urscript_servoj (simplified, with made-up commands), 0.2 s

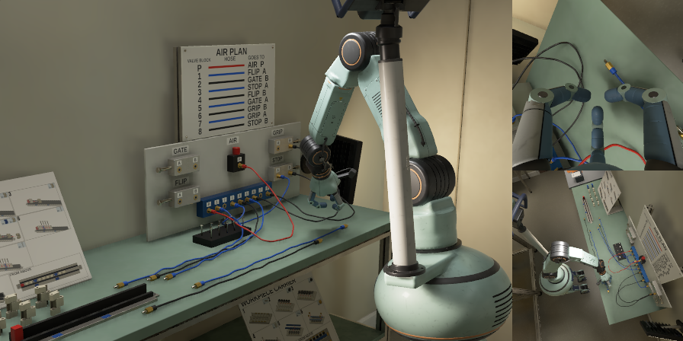R joints 11 20 126 105 -32 134, 395 -217 85, 14 -57 -81, -19 79 -59, 23, tips 0 -19 133, 17 10 133, -17 10 133. Torso joints 275. Base. Camera -790 1548 659, 63 -74 -21, -76 -65 1
servoj([0.1888, 0.3563, 2.2035, 1.8304, -0.5662, 2.3404])
rq_move(214)
set_thumb([0.000, -0.019, 0.133])
set_index([0.017, 0.010, 0.133])
set_middle([-0.017, 0.010, 0.133])
set_torso([0.275])
set_base([0.000, 0.000, 0.0000])

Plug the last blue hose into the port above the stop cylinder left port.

servoj([0.2318, 0.4092, 2.1727, 1.9929, -0.5647, 2.3269])
set_thumb([0.000, -0.020, 0.133])
set_index([0.017, 0.010, 0.132])
set_middle([-0.017, 0.010, 0.132])
set_base([0.000, 0.000, 0.0001])
